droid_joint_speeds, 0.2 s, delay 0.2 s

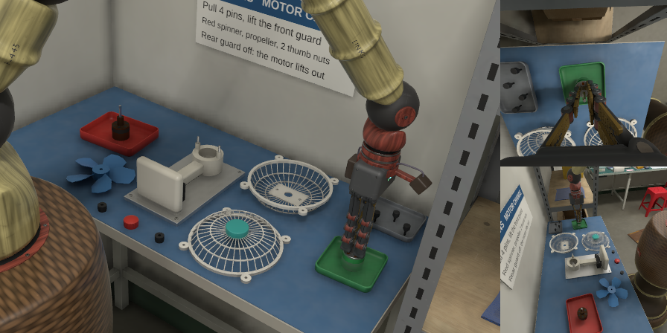R joints 27 30 32 79 0 40 -128, 584 -278 861, -2 1 -100, -98 -20 2, 14. Torso joints 248. Base. Camera -216 -705 1565, 63 56 -54, 70 -71 9

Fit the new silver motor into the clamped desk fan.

[-0.02, -0.10, -0.01, 0.06, 0.00, 0.05, 0.02, 1.00, 0.000, 0.000, 0.000, 0.00]
